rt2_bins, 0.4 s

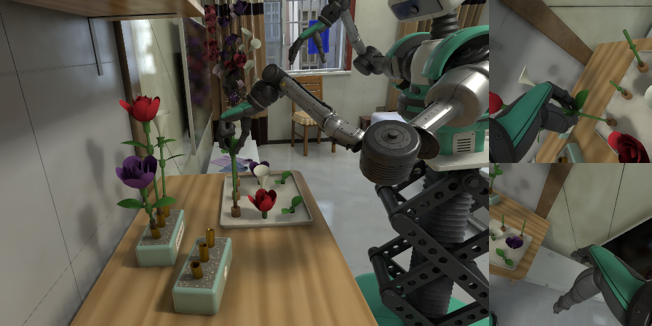R 402 -279 415, 0 0 -100, 100 0 0, 96, tips 15 -12 123, 21 106 124, 4 106 125, -13 107 122, -28 104 102. L 600 181 214, 14 19 -97, -97 22 -9, 9, tips 15 -35 124, 24 -59 126, 6 -59 125, -10 -43 57, -22 -41 52. Base. Camera 403 986 472, 19 -92 -34, -98 -18 -4

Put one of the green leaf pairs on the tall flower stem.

0 128 128 128 128 128 128 0 128 128 128 128 128 128 128 128 128 128 128 128 128 128 128 127 129 154 128 128 128 225 127 135 130 129 122 129 128 125 129 128 128 128 128 128 128 128 128 128
